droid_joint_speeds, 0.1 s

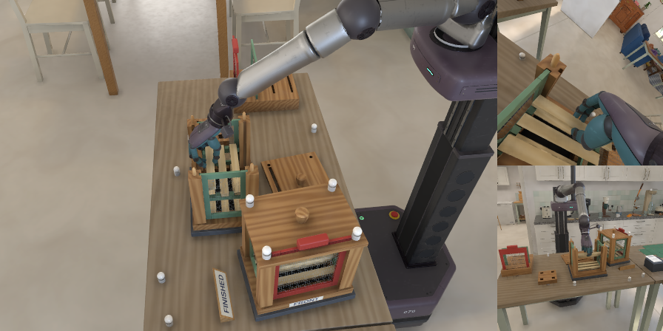R joints -19 84 -27 48 39 27 -7, 748 100 997, -18 1 -98, 98 -3 -18, 16, tips 16 32 124, 25 63 125, 7 63 125, -10 43 56, -22 42 51. Torso joints 978. Base. Camera 738 1017 1915, -8 -69 -72, -99 11 0

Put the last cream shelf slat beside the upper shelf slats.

[0.01, 0.09, 0.00, -0.09, -0.01, -0.01, 0.04, 0.99, 0.000, 0.000, 0.000, 0.000, 0.000, 0.000, 0.000, 0.000, 0.000, 0.000, 0.000, 0.000, 0.000, 0.000, 0.000, -0.001, 0.000, 0.000, 0.00]
